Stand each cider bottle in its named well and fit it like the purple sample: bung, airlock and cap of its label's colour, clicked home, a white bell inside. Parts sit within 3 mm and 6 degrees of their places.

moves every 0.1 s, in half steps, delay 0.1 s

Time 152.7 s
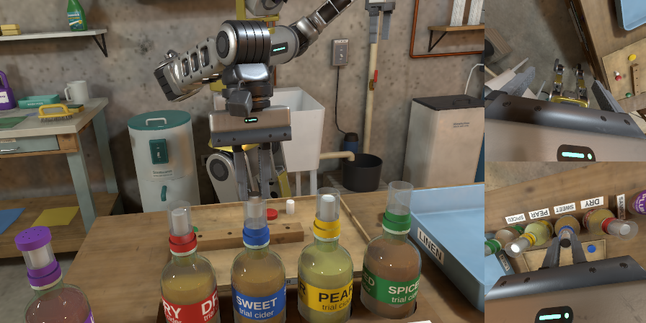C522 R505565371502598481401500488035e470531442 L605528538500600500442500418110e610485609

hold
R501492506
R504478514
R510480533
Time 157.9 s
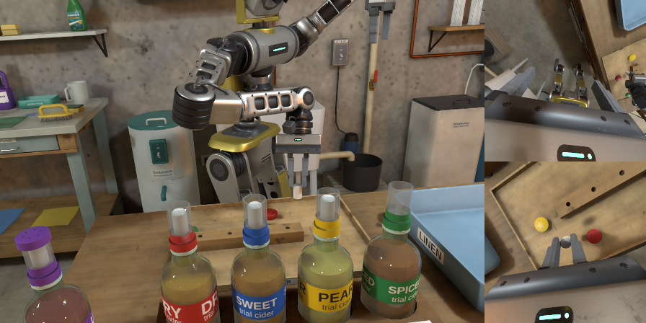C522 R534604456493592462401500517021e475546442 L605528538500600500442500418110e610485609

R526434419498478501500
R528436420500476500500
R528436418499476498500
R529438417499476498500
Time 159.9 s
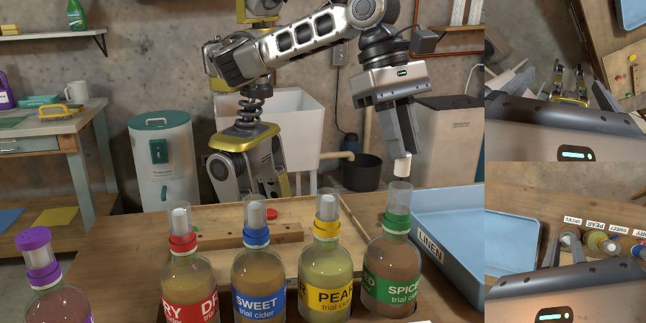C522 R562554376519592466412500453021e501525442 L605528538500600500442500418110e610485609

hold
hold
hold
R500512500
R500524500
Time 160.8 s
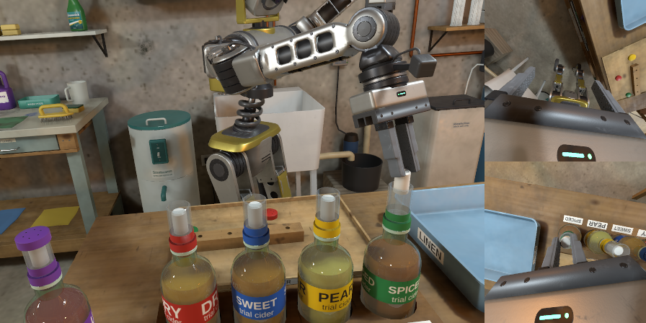C522 R562562376518592466412500453021e500529441 L605528538500600500442500418110e610485609

R500508500
R500504500
hold
hold
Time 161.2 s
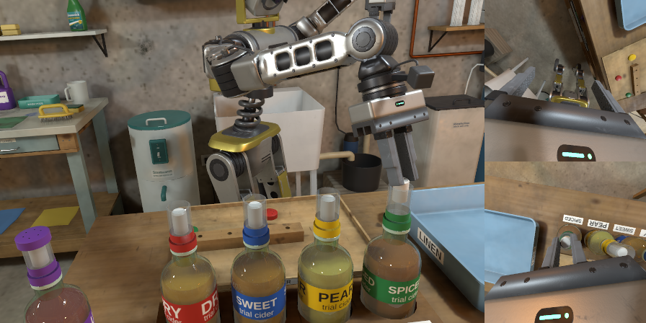C522 R562564375518592466412500453021e499530441 L605528538500600500442500418110e610485609

hold
R500500500500498500516
hold
hold
hold
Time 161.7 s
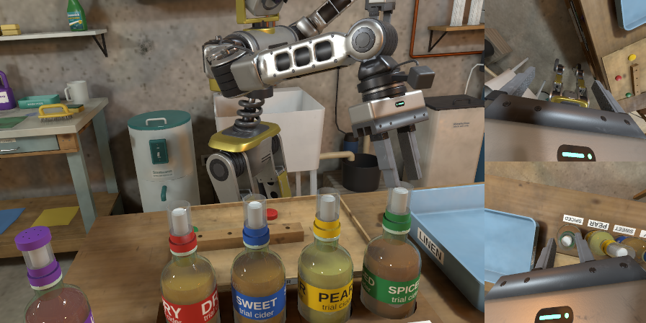C522 R562564375519592466412500452037e499530441 L605528538500600500442500418110e610485609

R496492502
R488478507
R478480520
R467496539501500502500
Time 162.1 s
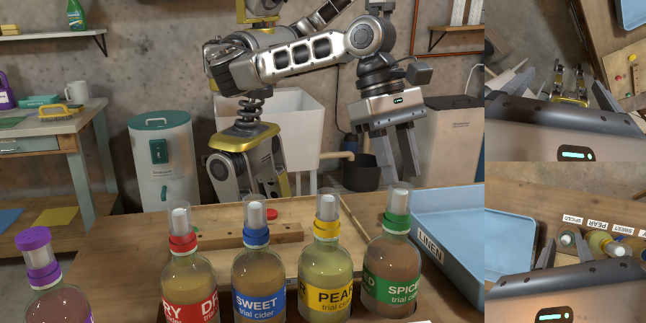C522 R561562376519592466412500452037e498530441 L605528538500600500442500418110e610485609

R460520559503498501522e416512497
R460538572503496501500
R463550580503494503500
R468558582505492502500
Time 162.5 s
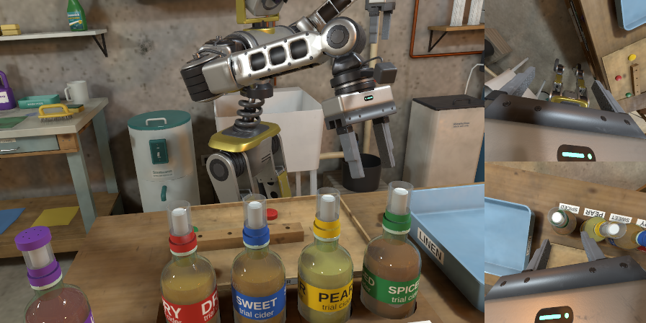C522 R553565388519592466413500451059e481532440 L605528538500600500442500418110e610485609

R474562581505492502500
R481564581505494502500
R484566579505494502500
R488568577503492503500
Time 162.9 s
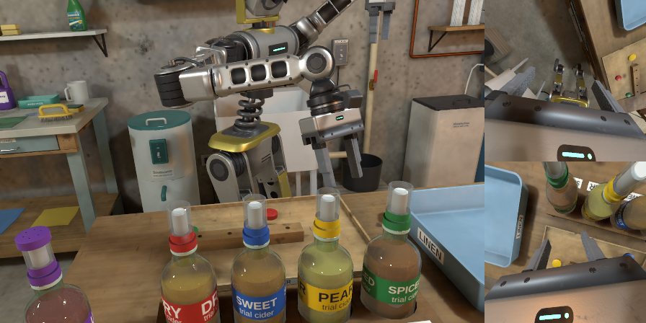C522 R547578406519593470416500446059e468535442 L605528538500600500442500418110e610485609

R492570578503492503500
R498570575505494502500
R501572572505494502500
R504576568503494501500
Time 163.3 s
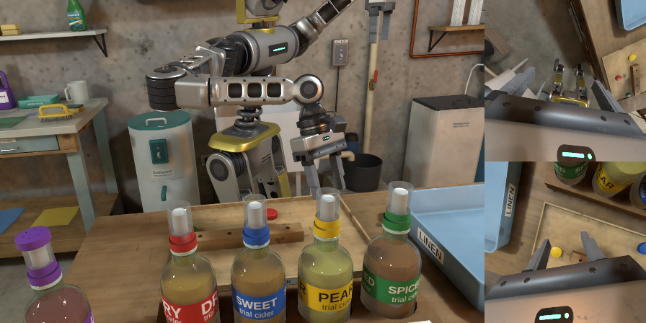C522 R545594423519595473419500442059e463537444 L605528538500600500442500418110e610485609

R508576562503494501500
R511578556503494501500
R512572543503496501500
R511558526e524516496
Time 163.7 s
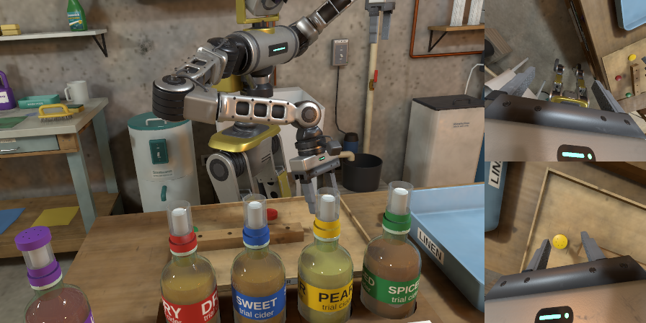C522 R546611437519595476421500438059e466543444 L605528538500600500442500418110e610485609

R507544512e521512497
R504528505
R501518502
hold
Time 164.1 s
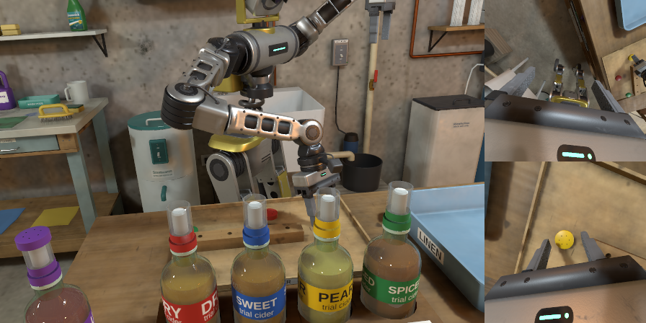C522 R548621441519595477422500438059e470546444 L605528538500600500442500418110e610485609

R500502500
hold
hold
R503516503
R507530506
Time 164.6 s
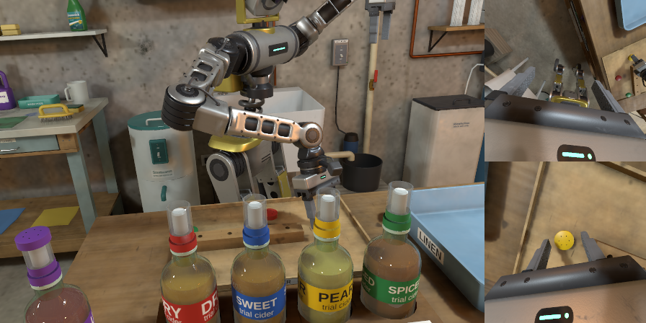C522 R548622441519595477422500438059e470547444 L605528538500600500442500418110e610485609

R504530505
R500522500
R500514500
hold
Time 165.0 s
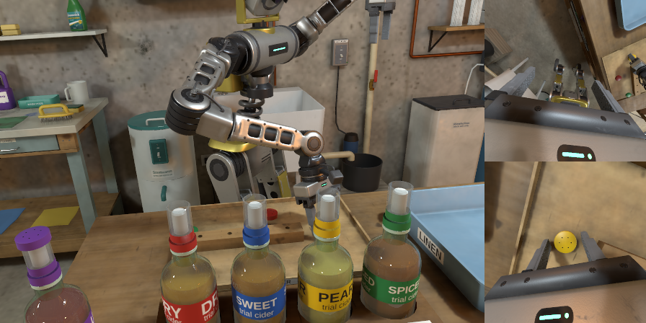C522 R549628441519596477422500438059e472549444 L605528538500600500442500418110e610485609

hold
R500500500500500500468
hold
hold
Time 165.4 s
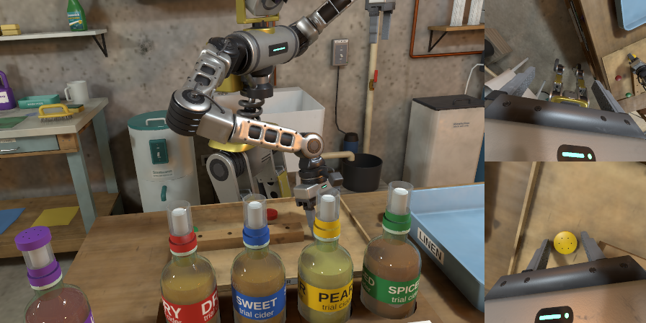C522 R549629441519595477422500438050e472550444 L605528538500600500442500418110e610485609

hold
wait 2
R499480498
R499456494
R495436478500502500500
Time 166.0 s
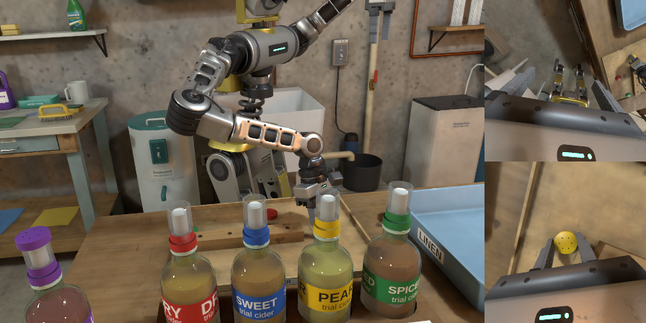C522 R549627441519595477422500438041e472549444 L605528538500600500442500418110e610485609

R492422462500504500500
R489416450501506502500
R486416443501510502500
R485418437500512500500
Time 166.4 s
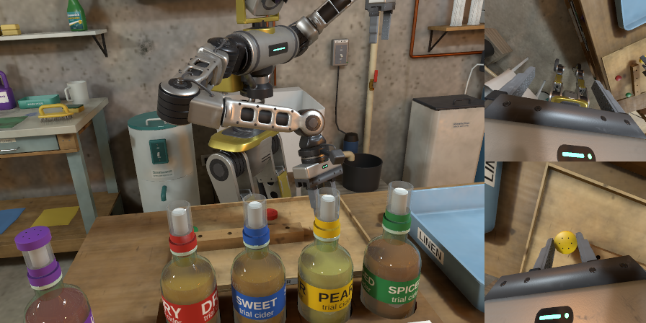C522 R547611434518596476420500440041e467543444 L605528538500600500442500418110e610485609

R484420433500512500500
R484422433500512500500
R483424431498514501500
R485426430498514501500
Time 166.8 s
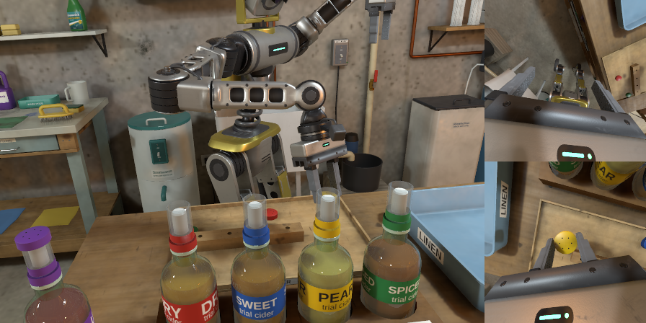C522 R544593419516596475415500448041e464537444 L605528538500600500442500418110e610485609

R485426430500512500500
R484426428500512500500
R483428427500514500500e522478490
R482430425498514501500e530482493
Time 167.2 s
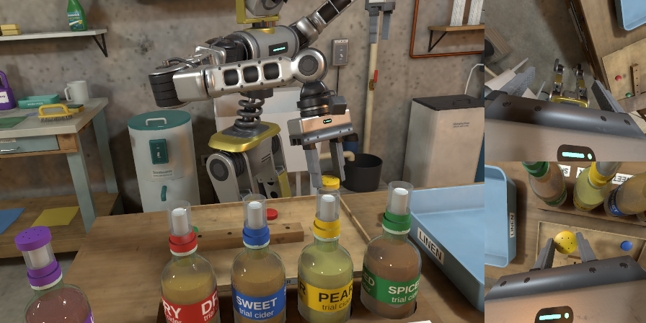C522 R540576404513596474410500456041e466535443 L605528538500600500442500418110e610485609

R482430423498512501500e535484489
R482440423498510501500
R482446423498510501500
R483464431
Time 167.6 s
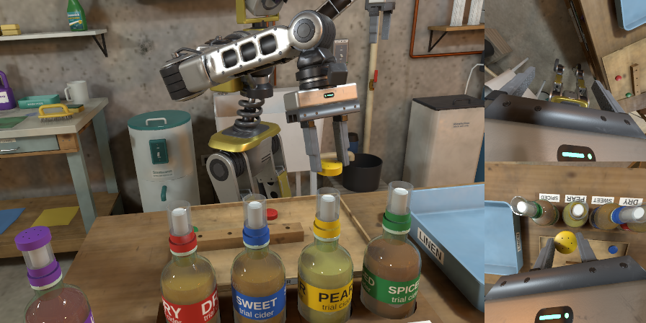C522 R536561387510596473406500465041e474530441 L605528538500600500442500418110e610485609

R488484442498504501500
R491508460
R495524478
R498526490
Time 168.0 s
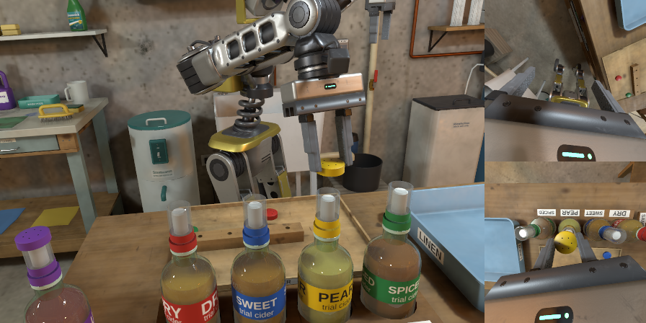C522 R534557374509596472405500468041e483528440 L605528538500600500442500418110e610485609

R499518498
R501510502
R500504500
hold
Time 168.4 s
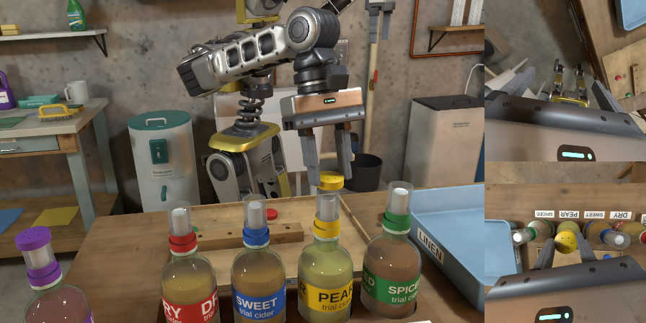C522 R533561373509595472405499468041e482529440 L605528538500600500442500418110e610485609

R500500500
hold
hold
R500508500
R500516500
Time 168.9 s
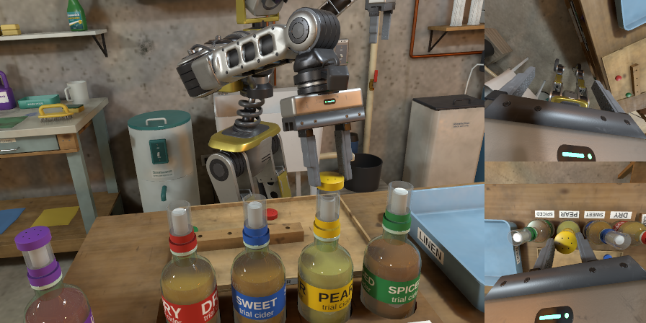C522 R533561373509595472405499468041e482529440 L605528538500600500442500418110e610485609

R499518498501500497500
R500520500
R500526500502500499500
R501530502503500501500
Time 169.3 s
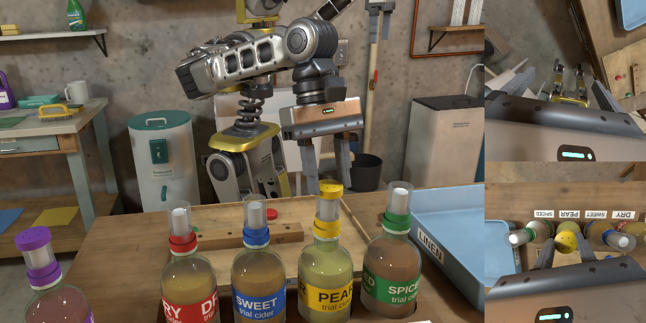C522 R533565373510596472405501468041e481531440 L605528538500600500442500418110e610485609

R500536500503500503500
R500548500506500504500
R500550500509500505500
hold
